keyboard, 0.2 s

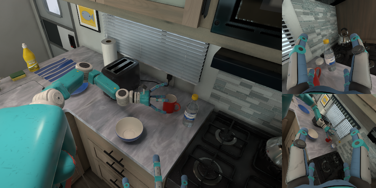R 41 452 202, -4 22 97, 100 -1 4, 126, tips 0 -73 123, 72 0 123, 0 72 123, -72 0 123. L 129 612 688, 100 -2 -4, -4 -56 -83, 126, tips 0 73 123, 73 0 123, 0 -73 123, -73 0 123. Camera 819, 1 65 76, 100 -1 0

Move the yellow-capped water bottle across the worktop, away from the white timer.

L> d19 f10 s6 k4 q6 j4
